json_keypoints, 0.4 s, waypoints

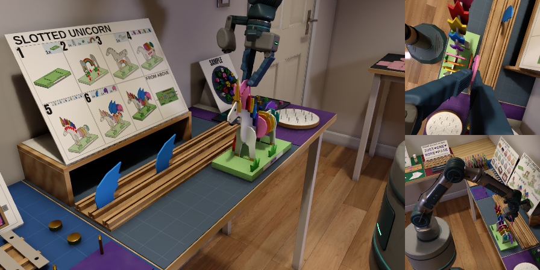R 547 -224 199, 6 25 -97, 98 -19 1, 3. Base. Camera 245 666 471, 40 -82 -41, -90 -45 0
{"arm": {"points": [539.9, -254.9, 314.5, 536.0, -222.2, 198.6, 558.4, -226.5, 198.9]}, "base": [0.0, 0.0, 0.000]}

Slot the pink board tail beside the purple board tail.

{"arm": {"points": [463.2, -341.4, 306.4, 464.6, -291.8, 196.7, 484.2, -295.7, 197.0]}, "base": [0.1, -0.1, 0.000]}
